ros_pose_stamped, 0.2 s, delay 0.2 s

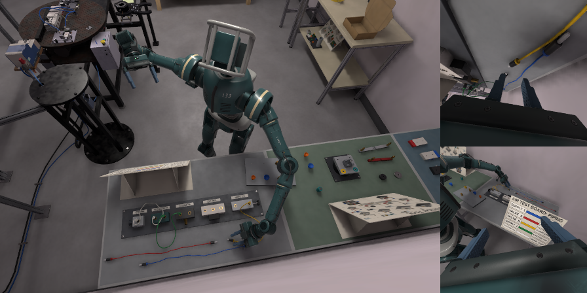R 331 -261 1361, 35 74 -58, 93 -19 32, 110. L 594 461 916, 56 -45 -70, 64 77 1, 34. Base. Camera 744 440 2099, -41 -26 -88, -58 81 3
right_pose: {position: {x: 0.3308, y: -0.2614, z: 1.3611}, orientation: {x: -0.640, y: -0.615, z: -0.431, w: 0.163}}
right_gripper: {position: 0.1100}
left_pose: {position: {x: 0.5943, y: 0.4608, z: 0.9157}, orientation: {x: 0.314, y: 0.868, z: -0.124, w: 0.365}}
left_gripper: {position: 0.0344}
base: {forward: 0.0000, left: 0.0000, turn_left: 0.000}

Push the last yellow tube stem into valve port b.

right_pose: {position: {x: 0.3306, y: -0.2615, z: 1.3611}, orientation: {x: -0.639, y: -0.615, z: -0.431, w: 0.163}}
left_pose: {position: {x: 0.5943, y: 0.4574, z: 0.8785}, orientation: {x: 0.333, y: 0.861, z: -0.133, w: 0.361}}
left_gripper: {position: 0.0281}
